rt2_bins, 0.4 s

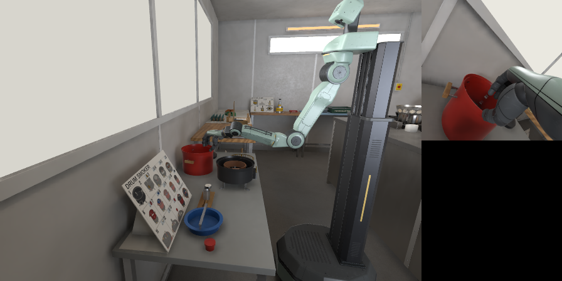R 783 -24 197, 39 -23 -89, 76 -47 45, 39, tips 20 27 149, 27 85 150, 5 86 150, -16 87 145. Base. Camera 485 1312 597, 20 -95 -25, -98 -20 0

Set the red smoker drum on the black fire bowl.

0 128 127 94 126 126 128 167 128 128 128 128 128 128 128 128 128 128 128 128 128 128 128
